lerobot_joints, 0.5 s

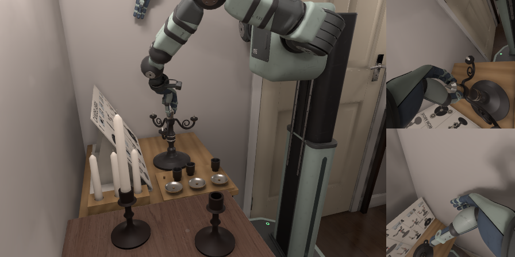R joints 170 -1 14 95 38 -50 67, 517 -204 539, 32 33 -89, 20 -94 -28, 81, tips 13 -10 103, 18 89 104, 3 90 105, -11 90 102. L joints 114 2 34 88 -7 -38 -97, 432 -42 200, 0 0 -100, 46 89 0, 23, tips 15 -21 104, 20 -56 105, 5 -57 105, -8 -34 49. Torso joints 805. Base. Camera 515 883 515, -16 -91 -38, -98 18 -1
{"right_j1.pos": 170.3, "right_j2.pos": -1.4, "right_j3.pos": 14.0, "right_j4.pos": 95.1, "right_j5.pos": 38.0, "right_j6.pos": -50.1, "right_j7.pos": 67.4, "right_grip.pos": 100, "right_thumb_x.pos": 12.5, "right_thumb_y.pos": -10.4, "right_thumb_z.pos": 103.3, "right_index_x.pos": 17.8, "right_index_y.pos": 89.0, "right_index_z.pos": 104.3, "right_middle_x.pos": 3.3, "right_middle_y.pos": 89.6, "right_middle_z.pos": 105.3, "right_ring_x.pos": -10.6, "right_ring_y.pos": 89.9, "right_ring_z.pos": 102.2, "left_j1.pos": 114.4, "left_j2.pos": 1.5, "left_j3.pos": 33.6, "left_j4.pos": 88.4, "left_j5.pos": -6.8, "left_j6.pos": -38.2, "left_j7.pos": -97.3, "left_grip.pos": 28, "left_thumb_x.pos": 14.7, "left_thumb_y.pos": -21.2, "left_thumb_z.pos": 104.2, "left_index_x.pos": 20.1, "left_index_y.pos": -55.6, "left_index_z.pos": 105.3, "left_middle_x.pos": 4.9, "left_middle_y.pos": -57.4, "left_middle_z.pos": 105.0, "left_ring_x.pos": -8.0, "left_ring_y.pos": -34.3, "left_ring_z.pos": 48.9, "t1.pos": 805.5, "forward.pos": 0.0, "left.pos": 0.0, "turn_left.pos": 0.0}

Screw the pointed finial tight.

{"right_j1.pos": 170.2, "right_j2.pos": -1.3, "right_j3.pos": 13.9, "right_j4.pos": 95.1, "right_j5.pos": 38.0, "right_j6.pos": -50.2, "right_j7.pos": 67.3, "right_grip.pos": 100, "right_thumb_x.pos": 12.5, "right_thumb_y.pos": -10.3, "right_thumb_z.pos": 103.3, "right_index_x.pos": 17.8, "right_index_y.pos": 89.0, "right_index_z.pos": 104.3, "right_middle_x.pos": 3.3, "right_middle_y.pos": 89.6, "right_middle_z.pos": 105.3, "right_ring_x.pos": -10.6, "right_ring_y.pos": 89.9, "right_ring_z.pos": 102.2, "left_j1.pos": 113.2, "left_j2.pos": -1.8, "left_j3.pos": 31.8, "left_j4.pos": 82.6, "left_j5.pos": -9.2, "left_j6.pos": -47.5, "left_j7.pos": -103.5, "left_grip.pos": 10, "left_thumb_x.pos": 11.1, "left_thumb_y.pos": -35.2, "left_thumb_z.pos": 100.2, "left_index_x.pos": 19.1, "left_index_y.pos": -48.9, "left_index_z.pos": 103.1, "left_middle_x.pos": 4.9, "left_middle_y.pos": -51.9, "left_middle_z.pos": 103.7, "left_ring_x.pos": -9.0, "left_ring_y.pos": -36.3, "left_ring_z.pos": 46.5, "t1.pos": 805.5, "forward.pos": 0.1, "left.pos": -0.1, "turn_left.pos": 0.0}
